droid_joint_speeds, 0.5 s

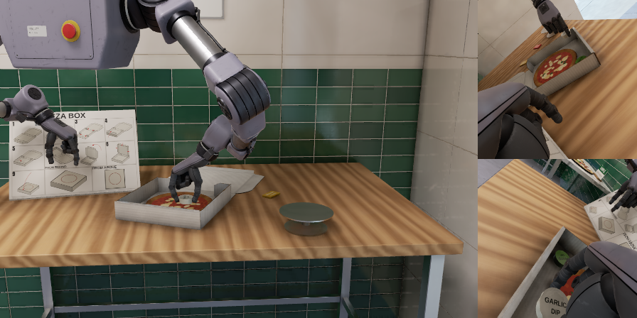R joints -46 44 114 -105 57 89, 129 -238 75, 0 0 -100, 4 100 0, 21, tips 14 22 124, 23 71 125, 5 45 62, -12 42 56, -28 40 51. L joints -28 40 119 -110 70 108, 225 211 132, 0 0 -100, -14 99 0, 49, tips 14 -3 124, 24 -90 126, 5 -43 74, -11 -40 66, -27 -38 59. Torso joints 567. Base. Camera -1065 -681 506, 94 23 -24, 24 -97 0

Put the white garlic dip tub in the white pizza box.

[0.14, -0.30, -0.34, -0.09, 0.11, -0.32, 0.94, 0.000, 0.000, 0.000, 0.000, 0.000, 0.000, 0.000, 0.000, 0.000, 0.000, 0.000, 0.000, 0.000, 0.000, 0.000, 0.00, -0.01, 0.00, 0.00, 0.00, 0.00, 0.50, 0.000, 0.000, 0.000, 0.000, 0.000, 0.000, 0.000, 0.000, 0.000, 0.000, 0.000, 0.000, 0.000, 0.000, 0.000, 0.000, 0.000, 0.000, 0.000]
